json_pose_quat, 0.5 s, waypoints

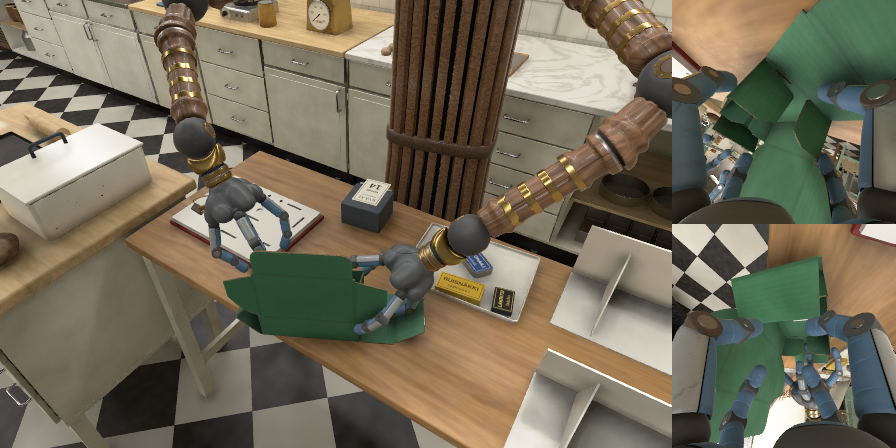R 747 -191 169, 12 51 -85, -74 62 27, 79, tips 0 -49 179, 49 0 178, 0 49 179, -49 0 178. L 697 29 68, 26 -68 -69, -19 66 -72, 132, tips 0 69 179, 86 0 178, 0 -83 179, -85 1 178. Base. Camera 1333 275 863, -69 -33 -65, -41 91 -3
{"right": {"position": [0.747, -0.191, 0.169], "rotation": [0.160, -0.378, 0.886, 0.218], "gripper": 0.079, "thumb": [0.000, -0.049, 0.179], "index": [0.049, 0.000, 0.178], "middle": [0.000, 0.049, 0.179], "ring": [-0.049, 0.000, 0.178]}, "left": {"position": [0.697, 0.029, 0.068], "rotation": [0.083, -0.138, 0.908, -0.386], "gripper": 0.132, "thumb": [0.000, 0.069, 0.179], "index": [0.086, 0.000, 0.178], "middle": [0.000, -0.083, 0.179], "ring": [-0.085, 0.001, 0.178]}, "base": [0.000, 0.000, 0.000]}

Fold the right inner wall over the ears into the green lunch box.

{"right": {"position": [0.774, -0.261, 0.134], "rotation": [0.194, -0.237, 0.900, 0.311], "index": [0.050, 0.000, 0.178], "middle": [0.000, 0.050, 0.178]}, "left": {"position": [0.696, 0.028, 0.063], "rotation": [0.082, -0.135, 0.909, -0.387], "gripper": 0.150, "thumb": [0.000, 0.086, 0.178], "index": [0.083, 0.000, 0.178], "middle": [0.000, -0.084, 0.179], "ring": [-0.082, 0.000, 0.179]}}
